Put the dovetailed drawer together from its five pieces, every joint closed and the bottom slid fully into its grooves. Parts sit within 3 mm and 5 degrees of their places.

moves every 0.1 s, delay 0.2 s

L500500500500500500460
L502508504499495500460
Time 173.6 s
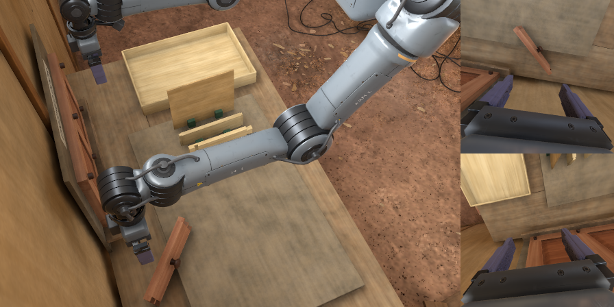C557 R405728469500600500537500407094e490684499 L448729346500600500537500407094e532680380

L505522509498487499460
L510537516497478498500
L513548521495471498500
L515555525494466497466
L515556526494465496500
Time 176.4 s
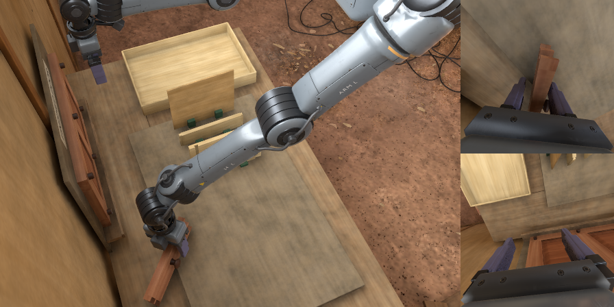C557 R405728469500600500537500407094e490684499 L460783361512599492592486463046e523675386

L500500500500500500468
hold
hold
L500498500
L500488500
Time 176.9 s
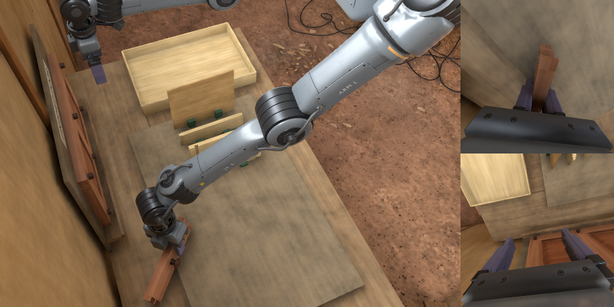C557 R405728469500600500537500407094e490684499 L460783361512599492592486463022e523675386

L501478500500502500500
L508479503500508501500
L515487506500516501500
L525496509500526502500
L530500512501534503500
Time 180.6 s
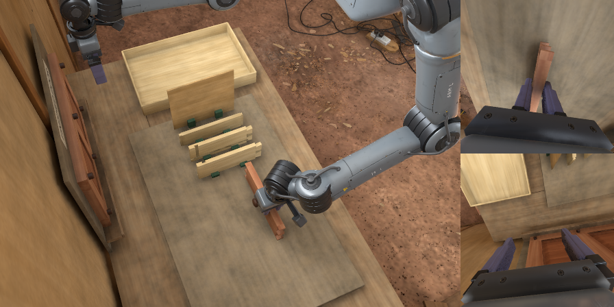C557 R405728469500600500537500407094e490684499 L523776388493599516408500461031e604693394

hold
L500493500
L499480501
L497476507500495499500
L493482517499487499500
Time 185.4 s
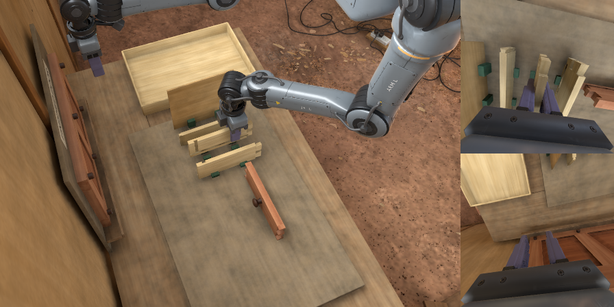C557 R405728469500600500537500407036e490684499 L498775448500600501539501408016e575697407

L515481476500525500500
L520492468500534500500
L523498463499538499500
L524501461499540500500
R502501499 L524501461500541500500
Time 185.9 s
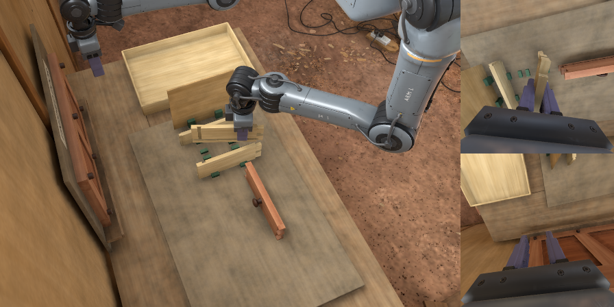C557 R405728469500600500537500407036e490684499 L505762435500600502495502400016e585697398

R510505493 L525500460500540500500
R520509486 L526500458500540500500
R532514478 L527500457500541500500
R540518472 L526500457500541500500
R544520469500499500500 L527500457499540500500
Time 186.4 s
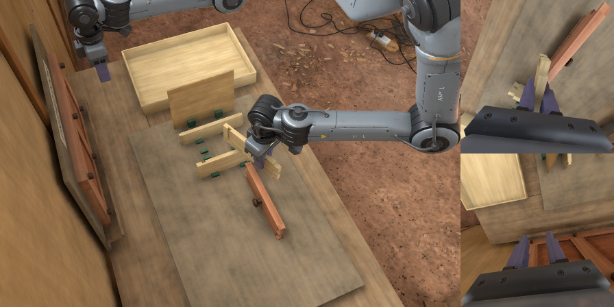C557 R411731465500600500537500407036e493686498 L519762412501600501426501433016e603693395

R544520469 L526500457499540500500
R546521471 L525500459500541500500
R547520473 L522500464500541500500
R548520476 L520500468500541500500e501499487
R550520479 L518500470500541500500e502498474
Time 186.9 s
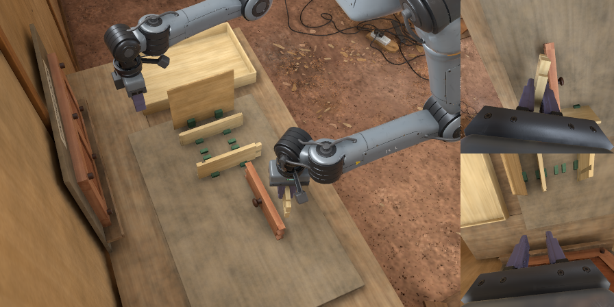C557 R436742448499600500538501407036e509692499 L533762389500600500400500505016e614690400

R551520483500499500500 L516500474500540499500e505495464
R552521487 L514501478500539499500e508490456
R553520490 L510505482500537500500e511485454
R554519493 L508511486501533500500e510483458
R555519497500499499500 L506524494501525500500e506485467
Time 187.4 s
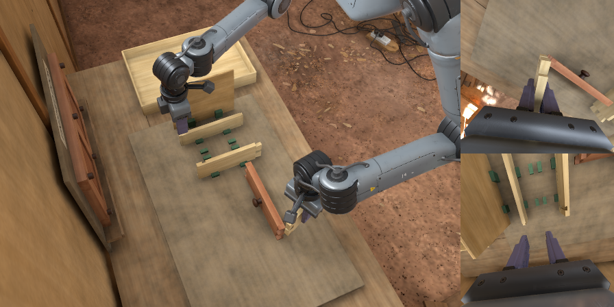C557 R467754437499600500539501408036e525696506 L542763373501600499437501578016e618685378

R554519498 L502535497500516501500e501490476
R553520498 L500536501500508501500
R549520496 L499530503
R538517494 L498522505
R527513494 L498515505
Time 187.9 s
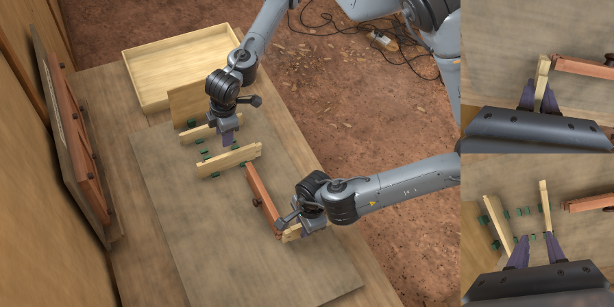C557 R497765435500600500539501408036e534697515 L543779372500600500461500592016e617681366

R514507496 L498507503
R504502499499499500500
hold
R500500500500500500500
hold
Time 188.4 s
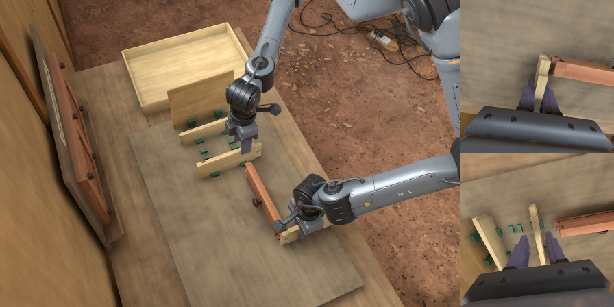C557 R504769433500600500540500408036e536697516 L543783373500600500461500592016e616681366

R499501500
R499510500 L500500500
R500520499
R500526499
R500527499
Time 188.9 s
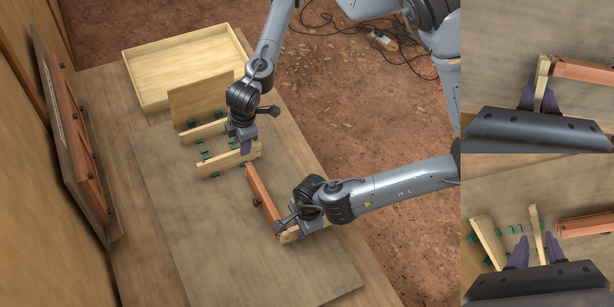C557 R504773433500600500540500408036e536697514 L543784373500600500461500592016e616681366

R500523499
R500516500
R500508500
hold
hold
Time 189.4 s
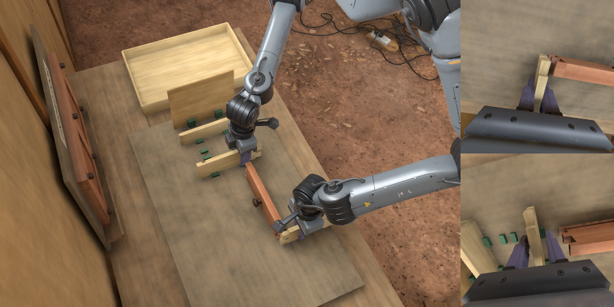C557 R504784433500600500540500408036e537697511 L543783373500600500461500592016e616681366

hold
R500500500500500499464
hold
hold
hold
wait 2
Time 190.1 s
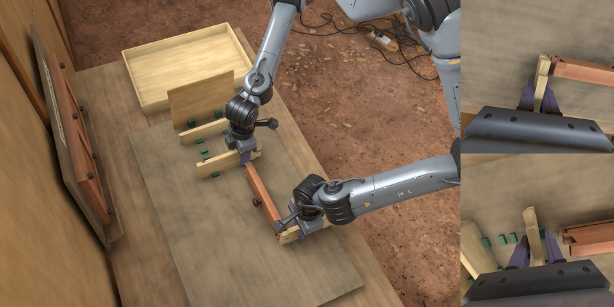C557 R504784433501600500540500408025e537697510 L543783373500600500461500592016e616681366

R500492500
R500478500
R500466500500499500500
R500457500501497500500
R501461500501491500500
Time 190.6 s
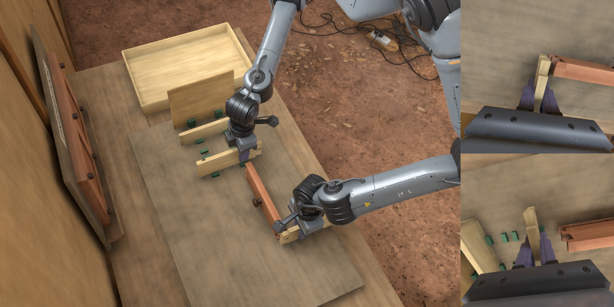C557 R504777433501600500540500408016e537697513 L543783373500600500461500592016e616681366

R503473500500482500500
R505486501500472500500
R506495500500464500500
R506499500500460500500
R507500500500459500500
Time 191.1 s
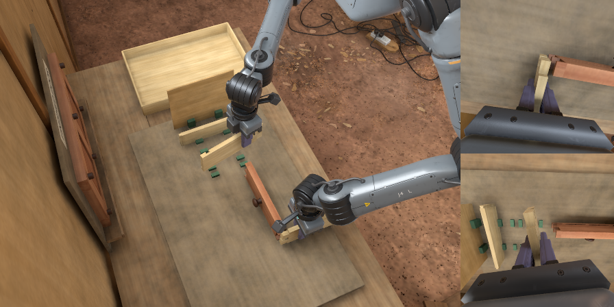C557 R506762433500600500569500427016e534697518 L543784373500600500461500592016e616681366

R507501500500460500500
R507500500499460500500
R507500500499459500500
R508500500500459500500
R507500499500460500500
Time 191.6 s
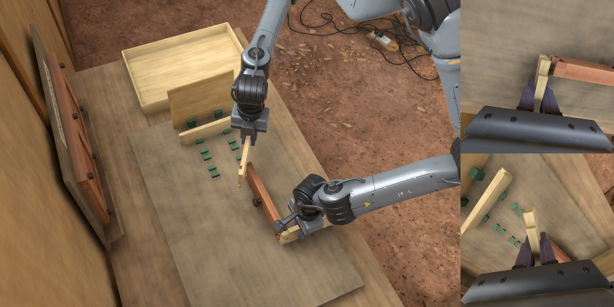C557 R509762433500600500599500490016e534697519 L543783373500600500461500592016e616681366

R508500499500460499500
R508500500500459499500
R507500500500459500500
R505500500500460500500
R505500500500459500500
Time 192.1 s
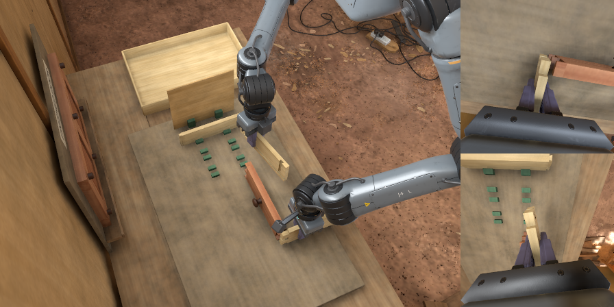C557 R514762433500600500577500564016e533697518 L543783373500600500461500592016e616681366

R505499500500459500500
R504499501500460500500
R503503500500462500500
R503507499500464500500
R504516497500470499500
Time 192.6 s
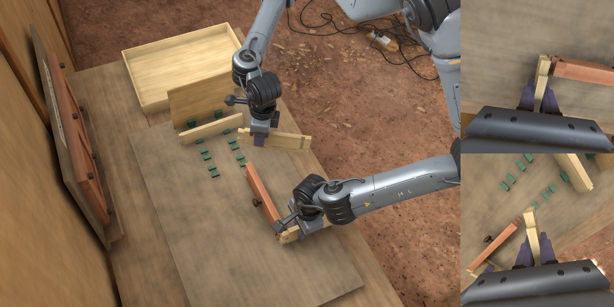C557 R517762433500600500508500600016e530697515 L543783373500600500461500592016e616681366

R504530497501480499500
R502536497500489500500
R501534496
R501527496
R502519495
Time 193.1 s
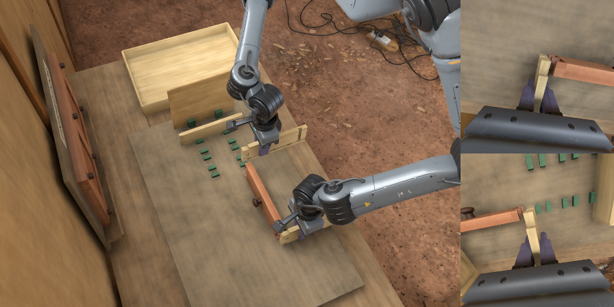C557 R518774432500600500460500592016e514695512 L543783373500600499461500592016e616681366

R501511496
R501504498500500500500
hold
R500500500
hold
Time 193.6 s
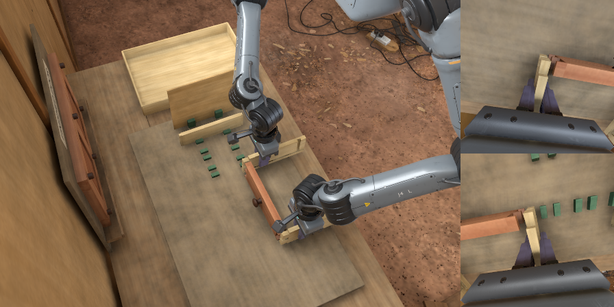C557 R519784430500600500460500592016e509694508 L543783373500600500461500592016e616681366

R500500499 L499500501
R502500496500501500500 L498501502
R503500494 L497501503
R503500494 L497500505
R502500495 L498500506
R502500495 L498500506
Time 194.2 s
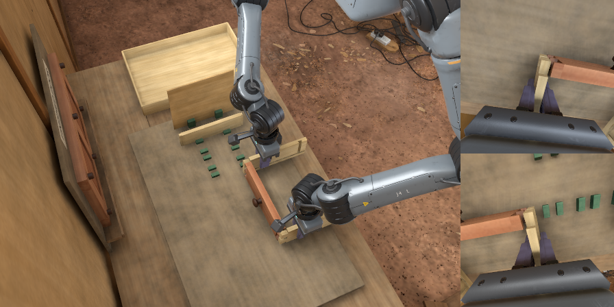C557 R520784428500600500461500592016e509694506 L542784374500600500461500592016e615682367

R503500494 L498500505
R502500495 L498500504
R501500497500499500500 L498500503
L499500502
hold
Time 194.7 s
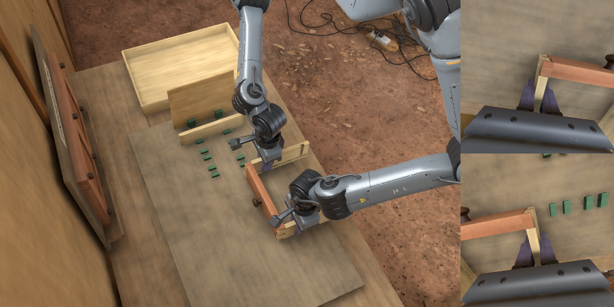C557 R521784425500600500461500592016e510693503 L541784377500600499461500592016e614683367

L500500501501501500500
hold
hold
R501501500500500500520 L500500501500500500520
hold
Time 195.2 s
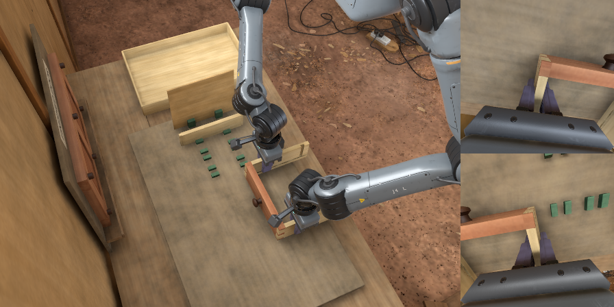C557 R521784425500600500461500592016e510693503 L541784377500600500461500592016e614683368

hold
L500500500
R500500500
hold
R500491500 L500491500
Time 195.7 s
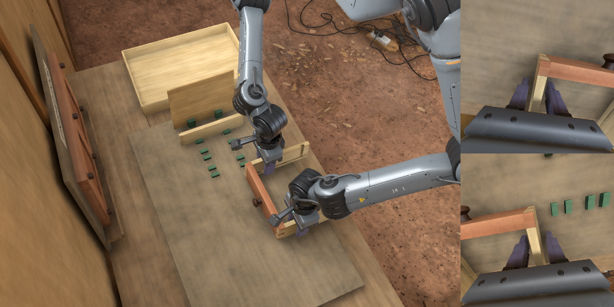C557 R521784425500600500461500592036e510693503 L541784377500600500461500592036e614683368

R500476500 L500476500e507499508
R500467500 L500467500e509500513
R501466501 L500465501
R500474500 L501473499
R500488500 L501488499
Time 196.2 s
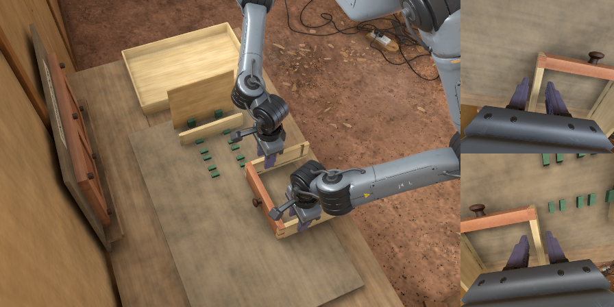C557 R521771425500600499461500592036e516695506 L540771378499600500461500592036e618682372

hold
R500500500
hold
B498501500
B490505501
B480510501
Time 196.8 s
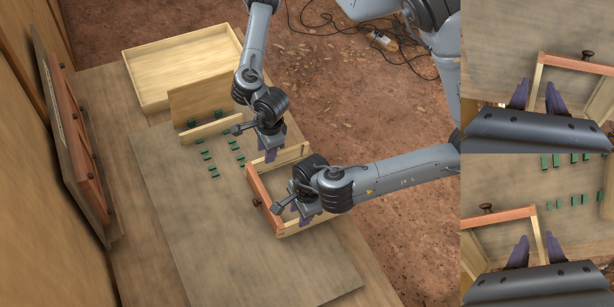C557 R521768425500600500461500592036e518696506 L541768377500600500461500592036e618683373

B470516502
B461521502
L501500499 B453524503
B448526503
B445528503
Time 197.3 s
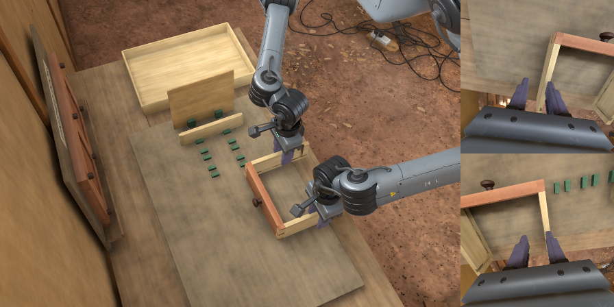C557 R535768424500600500460500592036e532696504 L555768376500600500460500592036e632683372

B443529503
B444529504
B447528503
B451525503
B457522503
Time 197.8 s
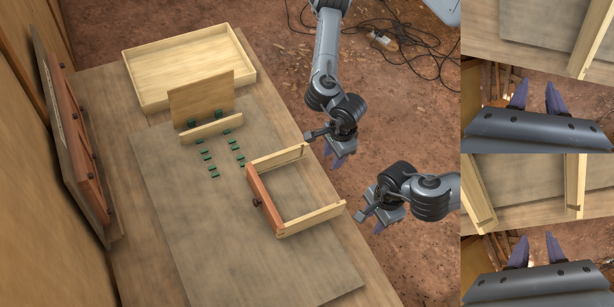C557 R570768420500600500459500591036e566696501 L591768373500600500459500591036e667683370

B466518502
B475513501
B485507501
hold
hold
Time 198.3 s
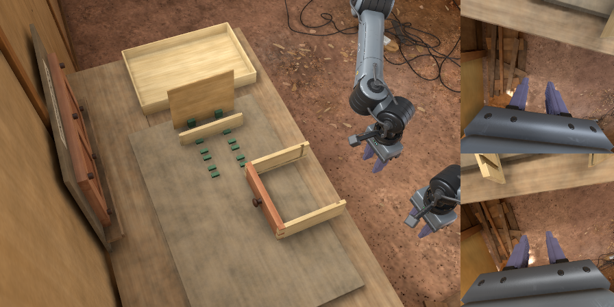C557 R595768418500600500458500591036e590696499 L616768370500600500458500591036e693683369

hold
hold
hold
hold
R488493505497509500494 L486499503500493500504
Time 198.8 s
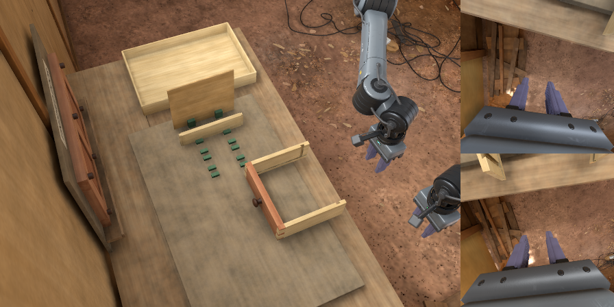C557 R596768418500600500458500591036e591696499 L617768370500600500458500591036e694683369

R475486511494519500500 L470498505500486500500
R461480519492529499500 L452498510500479500500e458527535
R454475521489535499500 L444498510500474500500e448526539
R449473523488538500500 L439497512500472500500
R447472523488539500500 L439496511500472500500
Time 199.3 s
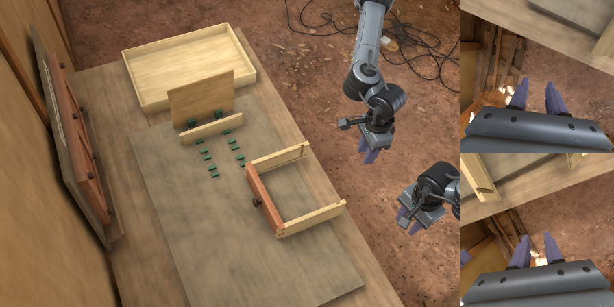C557 R584761423499599490491510599030e595696513 L602767373500600500437500578036e677693382

R448472522488539499500 L439496510499472500500
R448473524489539499500 L439497510499471500500
R447474523489539498500 L439498510500471500500
R446477524490540497500 L439498511500471500500
R446481525491540496500 L439497511499472500500
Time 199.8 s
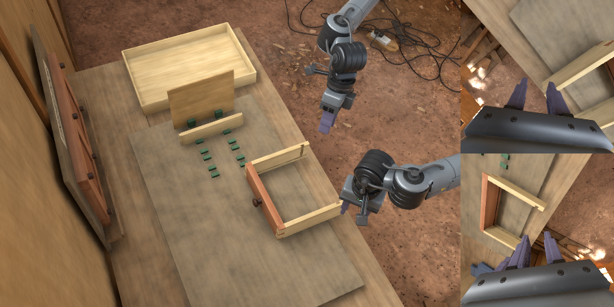C557 R555746437486595473560530574030e607695524 L568766380500600500406500533040e649697387

R446484526491540496500 L439498510499472501500
R447487526491540494500 L439501510500472501500
R447490526492540493500 L443504511500473501500
R448494525493539492500 L454507508500479501500
R448496527493539490500 L468509506500485501500
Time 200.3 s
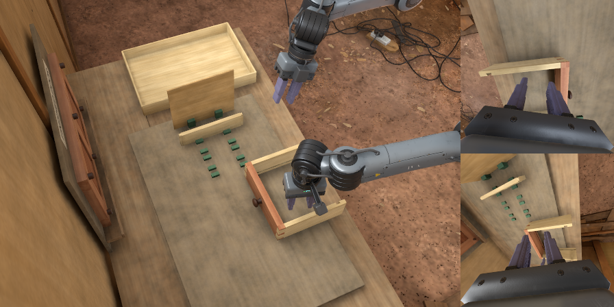C557 R525737452473592472595529505030e613697506 L534766386501600500402501479040e617688386

R449497526492540490500 L484507503
R449499525493540490500 L495502500500498500500
R449502526493539491500
R450504524494538494500
R458507520496531497500
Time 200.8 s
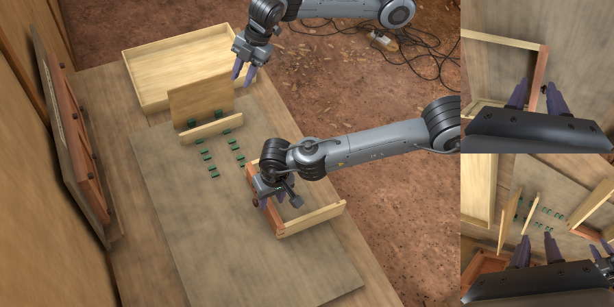C557 R497735467472594480574508433030e596696495 L522768388501600500408501460040e606682387

R470508515498522500500 L501501501
R484506507500512501500
hold
hold
R500500500
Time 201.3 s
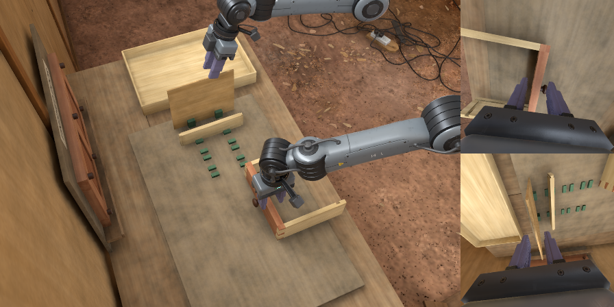C557 R481738476469594487539501408030e585695501 L522769389500600500408500461040e607682387

hold
R500499500 L500499500
Re501505496 Le504508502
Re501510494 Le506514502
Re500513495 Le506518501
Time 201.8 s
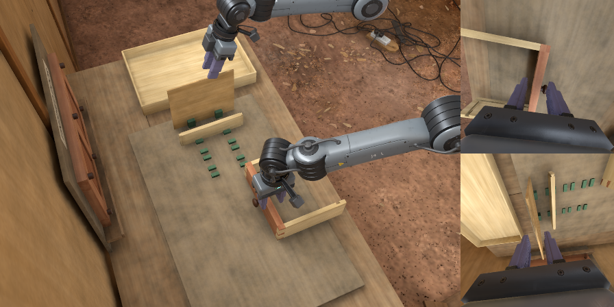C557 R481738476468594488540501408030e586695501 L522768389500600500408500461040e607683387

Re498515495 Le506519501
R500499499e498516494 Le506521502
Re497517494 L500499500e505522502
Re496518494 Le504523502
Re496518493 Le504522503
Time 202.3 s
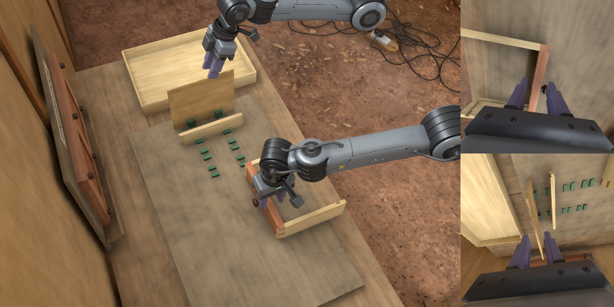C557 R481738475468594487540501408030e585704498 L523768388500600500408500461040e610694388

R500500500e497517493 Le503520503
Re497515494 Le502518502
Re497513495 L500501500e501515502
Re498510496 Le501512502
R500501500 L500501500
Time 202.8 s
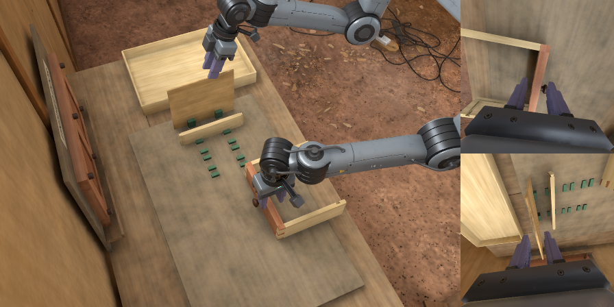C557 R481738475468594487540501408030e583713495 L522768389500600500408500461040e612705390

hold
hold
hold
hold
R499502500 L500502499
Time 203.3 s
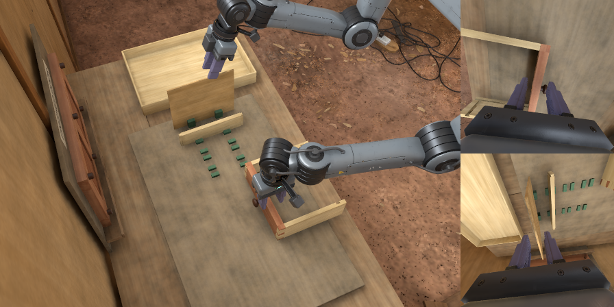C557 R481738475468594488540501408030e583714494 L522768389500600500408500461040e612707390

R495511500499500500500 L500511499
R492520499 L499520499
R492521499 L499527500499500501500
R494517498 L499528500
R497510498 L500523500500500500500
L500516499
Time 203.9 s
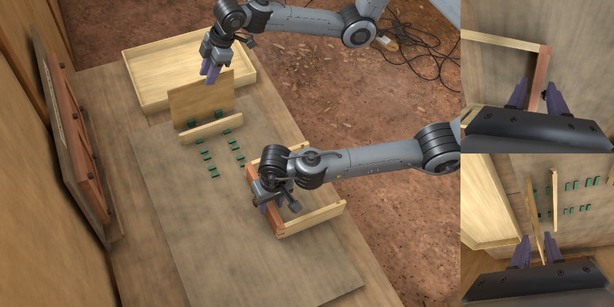C557 R478745475468594487540500408030e582714496 L522776388500600500408500461040e611706389

L500508500
hold
hold
R500500500500500500470 L499500500500500500460
hold
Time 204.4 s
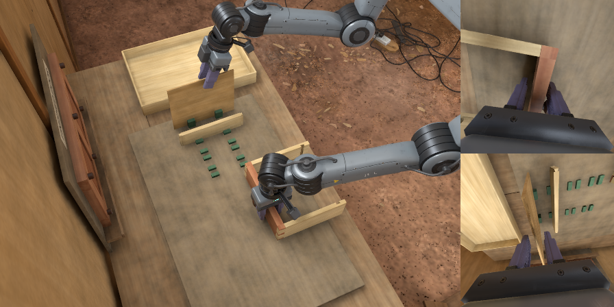C557 R477748475468594487540500408030e581714497 L522784388500600500408500461040e609705388

hold
hold
hold
hold
R500498500
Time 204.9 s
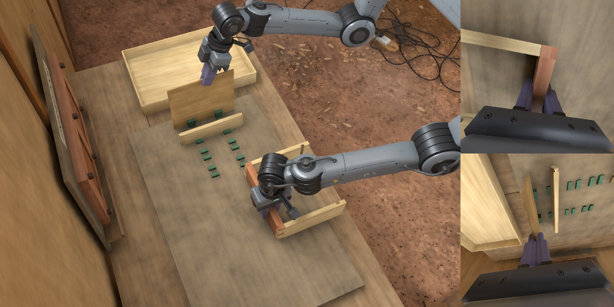C557 R477748475468594487540500408004e581714497 L522784388500600500408500461022e609704388

R500487500
R501474500500499500500
R505470499502496503500
R512474498505491506500
R523482497509483511500
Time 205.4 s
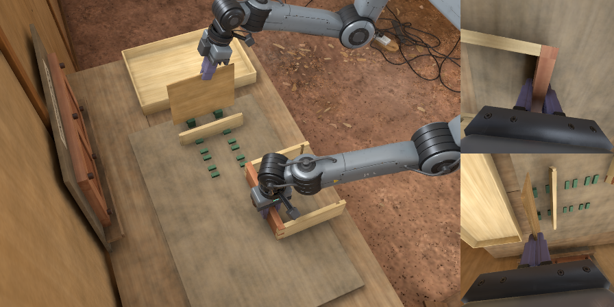C557 R478740475468594487541501409004e581714495 L522784388500600499408500461022e609704388

R531488495512477515500
R538492494514474517500
R538492494514473518500e531505563
R532494495511478515500
R524497496506485510500
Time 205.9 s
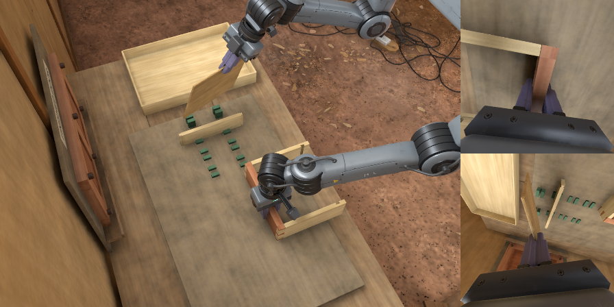C557 R496731471447584490570537438004e597718517 L522784388500600499408500461022e609705388

R519498497504488509500e498481560
R520499496505488509500e484469571
R520499497505488509500e468456572
R519500497503490508500e458448562
R519502498501491507500e453447545 L500500500
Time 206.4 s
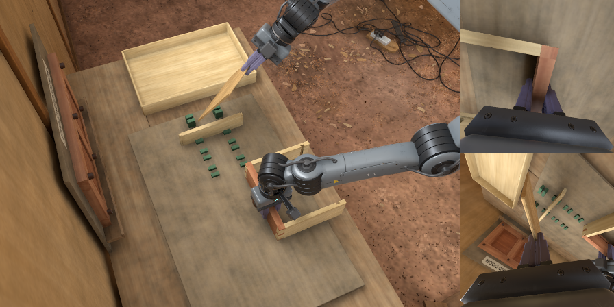C557 R507730469436575484574554460004e596709545 L522784388500600499408500461022e609705388

R519503499501491507500e459457527
R518503501502492507500e475477510
R519503501502493507500e491494500
R524504500502490509500
R539508500502485515500
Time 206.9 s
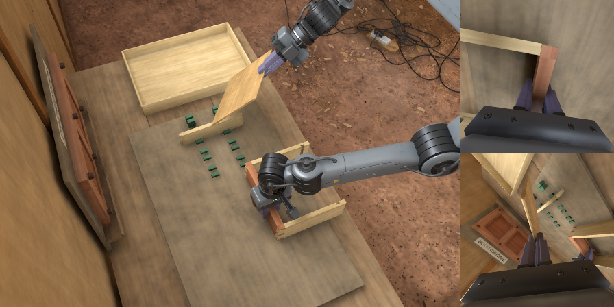C557 R518731468430567475571565475004e575686567 L522784388500600499408500461022e609706388

R552511500502481519500
R557511500502479520500
R557510499502479521500
R558511499501479521500
R560512497501479520500
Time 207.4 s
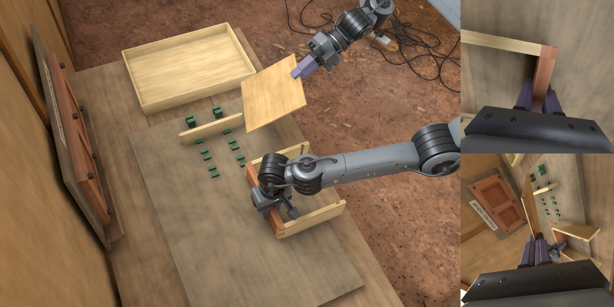C557 R546737468424542450548588502004e588685572 L522784388500600499408500461022e609705388

R559513497501479519500
R558515494500481518500e512508496
R555521490500485516500
R549527483498490513500
R542533478497496509500
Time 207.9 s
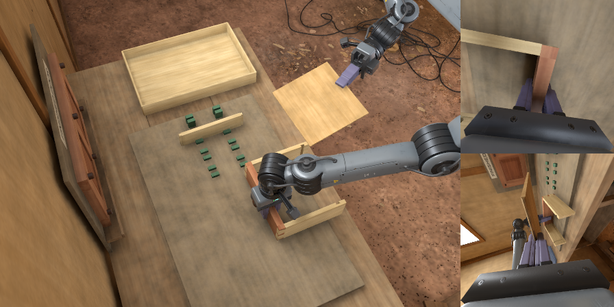C557 R578746465436519425511598515004e597689571 L522784388500600499408500461022e609705388

R535537474496501505500
R530540471495504502500
R526541470495506501500
R524541470495507501500
R522539471495506501500e554515429
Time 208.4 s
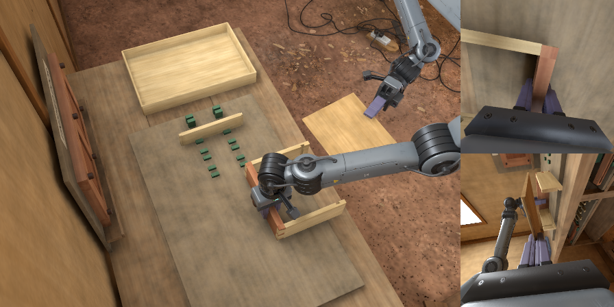C557 R596764452435506424501600507004e614704554 L522784388500600499408500461022e609705388

R518535474496505501500e547507427
R512531479498504500500e534502430
R502523483499503499500e516500448
R495515488
R495508494
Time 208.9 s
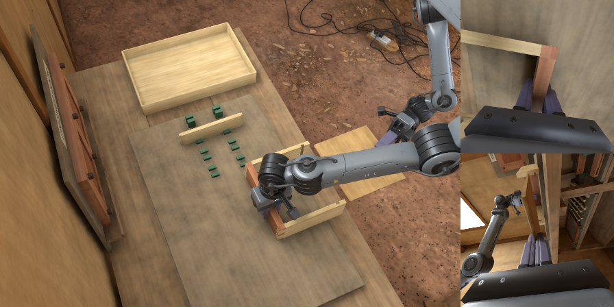C557 R605783438428499431500600499004e640711515 L522784388500600499408500461022e609705388

hold
hold
hold
hold
R493499498
R488499496500500501500
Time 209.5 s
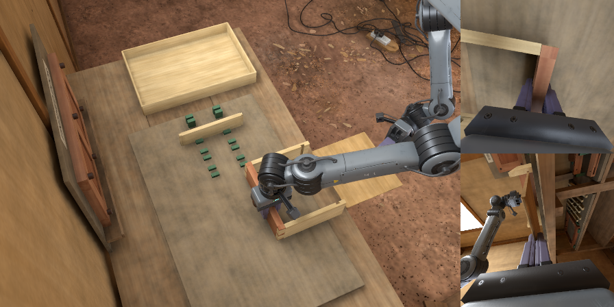C557 R604786436427500431500600500004e640712506 L522784388500600499408500461022e609705388

R488499496
R491500496
R492499496
R493499497
R496500499
